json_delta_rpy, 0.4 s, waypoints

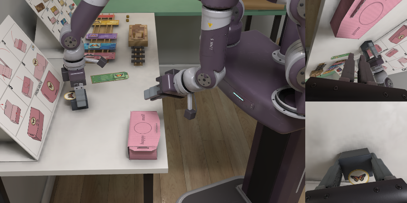R 523 -289 31, -1 0 -100, 12 99 0, 64. L 343 -94 120, 47 -65 -60, 85 16 49, 13. Base. Camera 665 703 726, -31 -75 -59, -93 38 1

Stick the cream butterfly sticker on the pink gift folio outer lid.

{"right": {"position": {"x": 1.9, "y": -0.8, "z": 12.0}, "rotation": {"roll": 0.1, "pitch": -0.3, "yaw": 17.6}, "grip": 0.52}, "left": {"position": {"x": 0.0, "y": -0.3, "z": 0.5}}, "base": {"forward": 0.1, "left": -0.2, "turn_left": -0.1}}
